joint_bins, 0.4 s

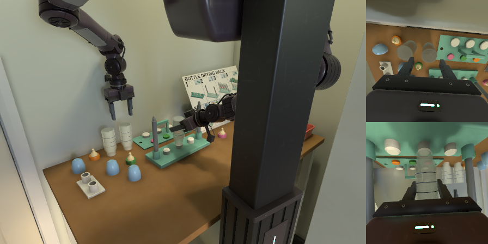R joints -32 -7 -9 89 -12 -2 160, 388 -33 119, 79 36 -50, -42 91 0, 51. L joints 69 24 -102 64 -63 -8 140, 523 158 167, 0 0 -100, 17 -99 0, 67. Torso joints 944. Base. Camera -421 395 556, 79 -45 -41, -50 -87 -1

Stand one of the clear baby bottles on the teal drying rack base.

131 128 129 121 127 132 128 97 128 128 128 128 128 128 128 155 128 128 128 128
